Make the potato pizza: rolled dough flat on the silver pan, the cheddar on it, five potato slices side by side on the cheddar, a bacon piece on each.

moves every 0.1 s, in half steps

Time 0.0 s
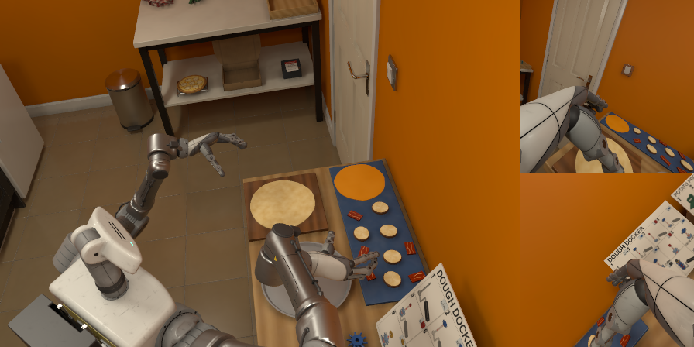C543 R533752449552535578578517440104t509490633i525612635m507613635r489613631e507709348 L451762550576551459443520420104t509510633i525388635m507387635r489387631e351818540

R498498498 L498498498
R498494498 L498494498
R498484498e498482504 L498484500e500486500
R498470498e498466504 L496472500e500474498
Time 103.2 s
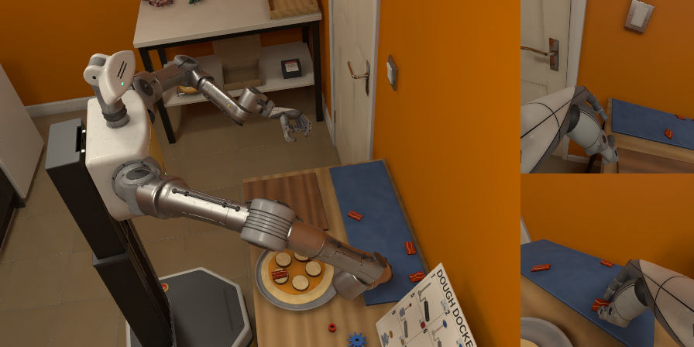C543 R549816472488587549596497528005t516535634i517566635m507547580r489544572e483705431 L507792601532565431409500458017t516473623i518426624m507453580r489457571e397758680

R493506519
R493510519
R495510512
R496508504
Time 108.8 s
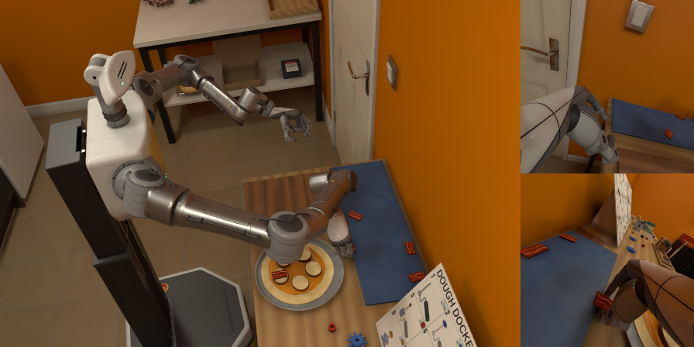C543 R536821497518598501509500400014t515529634i516572635m507547580r489543571e491741450 L507792601532564431409500458017t516473623i518426624m507453580r489457571e398758680

Rt500501500i500499500
Rr500500499
Rm500500499r500500499
hold
Ri500499500
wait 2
R498478498
R494456498
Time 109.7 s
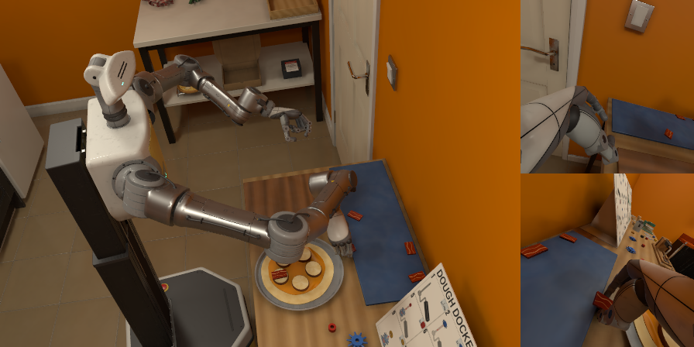C543 R536820497518598501509500400013t515530634i516571635m507547578r489544569e491740450 L507792601532564431409500458017t516473623i518426624m507453580r489457571e398758680

R482446497t500501500e505456492
R466452496e505448492
R437468492500500502500e503444488
R411484488t500501500i500499500e501448490
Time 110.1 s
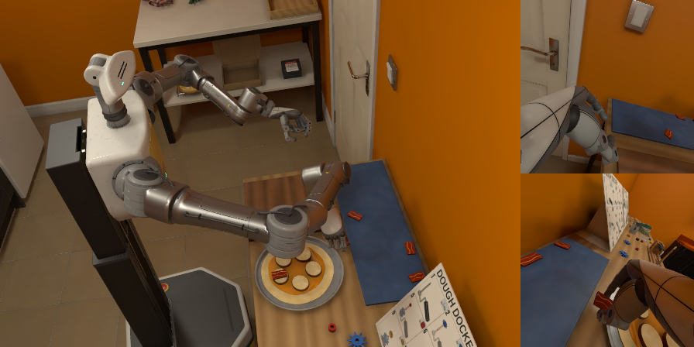C543 R529811496518598501509500400013t515530634i516571635m507547578r489544569e491730447 L507792601532564431409500458017t516473623i518426624m507453580r489457571e398758680

R399494487500500504500e499460488
R397496485e499464492
R395496487t500502500i500498500e500476498
R395496487498502504500e502474504 Le504500500
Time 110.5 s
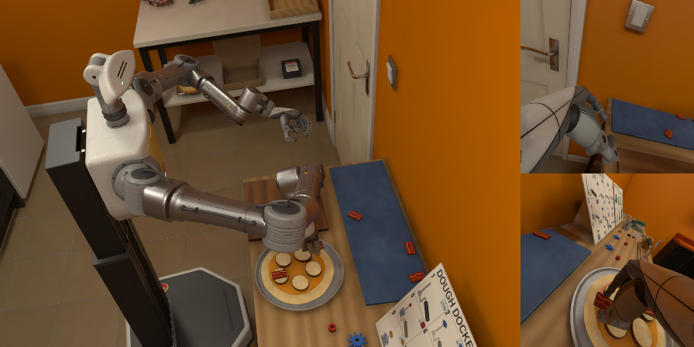C543 R508810494518598502509500400012t515530634i516571636m507547578r489544569e491722444 L507792601532564431409500458017t516473623i518426624m507453580r489457571e397758680

R395496487498502506500e505482508
R399496487i500497499e505478516 Le504500500
R415506490500500504500e505490514
R435516493500500504500t500502500
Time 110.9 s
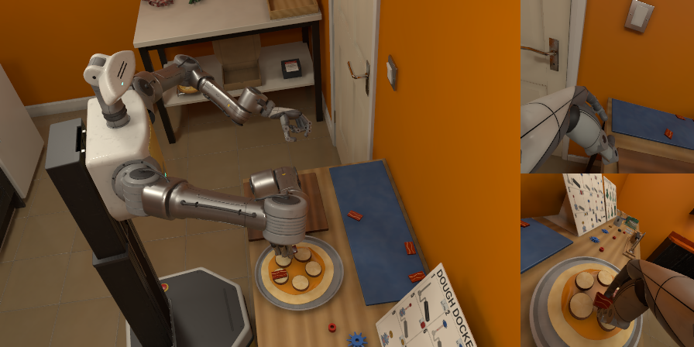C543 R489810491516599502509500400012t515531634i516570635m507547578r489544569e492719447 L507792601532564431409500458017t516473623i518426624m507453580r489457571e398758680

R462528495
R484534495
R496524498
hold
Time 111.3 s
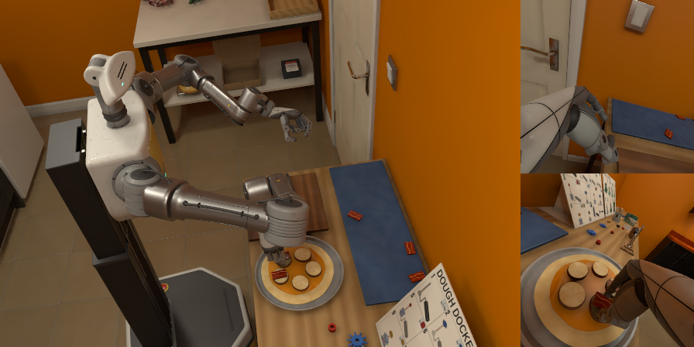C543 R484816491514599501509500400012t515531635i516570635m507547578r489544569e492724448 L507792601532565431409500458017t516473623i518426624m507453580r489457571e398758680

hold
hold
hold
Ri500499500m500500501r500500501
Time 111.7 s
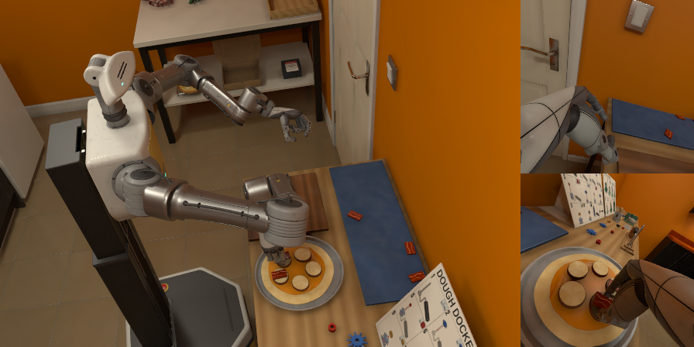C543 R484816491514599501509500400012t515531635i516570635m507547578r489544569e492724448 L507792601532564431409500458017t516473623i518426624m507453580r489457571e398758680

Rt500500499i500501500
Rt500498499i500503500m500500502r500500501
Rt499496500i500504500r500500501
hold
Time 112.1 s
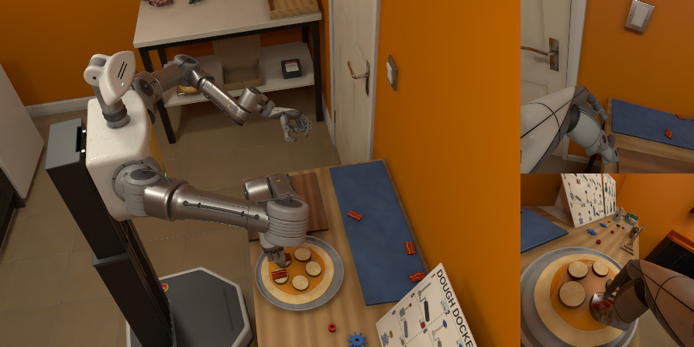C543 R484816491514599501509500400015t515529634i516573635m507547580r489543571e492724448 L507792601532564431409500458017t516473623i518426624m507453580r489457571e398758680

hold
R498494498t500499500
R500476498
R508456497t501504500i500498500
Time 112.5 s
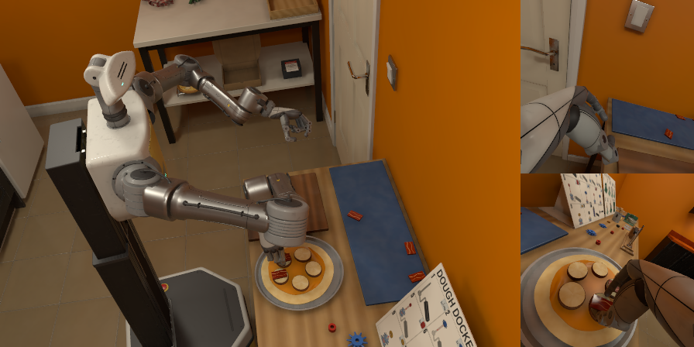C543 R484814491514599501509500400018t515527634i516575636m507547580r489543571e492722447 L507792601532564431409500458017t516473623i518426624m507453580r489457571e398758680

R541458489500498496500t501506500i500494500
R579472478499496490500
R608486470501494488500t501505500i500494500
R622494467503492486500t500501499i500498499
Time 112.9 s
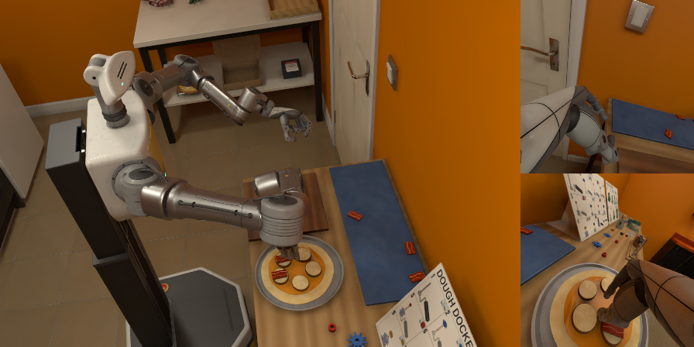C543 R498808487519598502511500401008t516533634i517569636m507547580r489543571e490715442 L507792601532564431409500458017t516473623i518426624m507453580r489457571e398758680

R628498467503492486500t500502499i500498499m499500499r500500499
R628498467501492484500t500500499i500499500m499500500r500500501e493484486
R628496467501492484500t500501500i500499500m500500499r500500499
R628496467501492484500
